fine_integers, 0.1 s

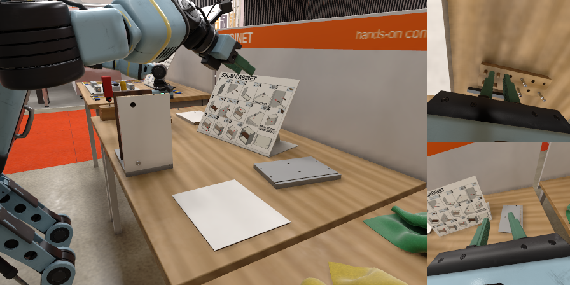R 592 -388 1083, 86 8 -50, 9 -100 0, 40. L 606 340 812, 0 0 -100, -100 0 0, 20. Base. Camera 179 -988 1139, 45 83 -33, 88 -48 1
59234,-38824,108325,-26795,-1232,-15429,4000,60580,34026,81192,-22227,22187,-87,1984,0,0,0

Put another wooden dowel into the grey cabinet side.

59213,-38800,108348,-26835,-1113,-15457,4000,60618,34020,79866,-22138,22274,-23,1984,-2,1,0
